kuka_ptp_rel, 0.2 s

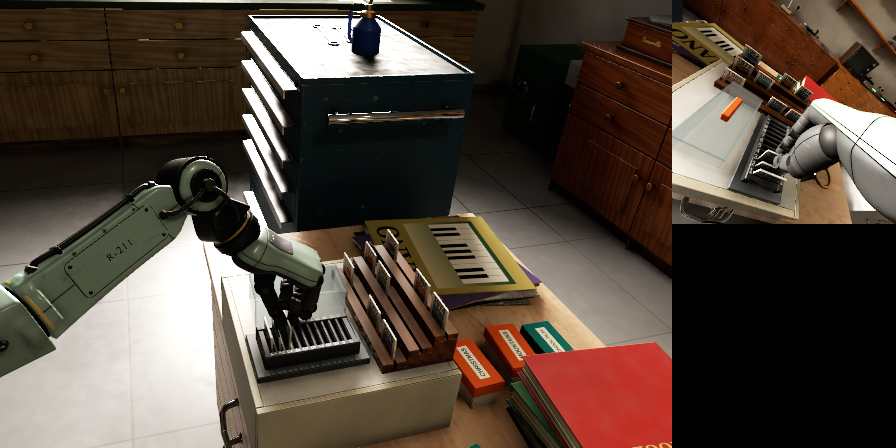R joints -42 2 105 -25 -79 41, 497 276 198, 2 -1 -100, 100 -1 2, 0, tips 19 45 149, 22 63 150, 8 53 76, -13 51 67. Torso joints 672. Base. Camera 416 -411 771, 17 84 -51, 98 -16 7

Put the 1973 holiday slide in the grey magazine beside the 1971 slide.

PTP_REL {A1 0.05, A2 0.09, A3 0.68, A4 0.08, A5 -0.66, A6 -0.37}
GRIP(0.9)
SET_thumb({thumb_x -0.1, thumb_y -5.4, thumb_z 0.2})
SET_index({index_x -0.6, index_y 5.4, index_z -0.5})
SET_middle({middle_x 0.0, middle_y 0.0, middle_z 1.1})
SET_ring({ring_x 0.0, ring_y 0.0, ring_z 1.1})
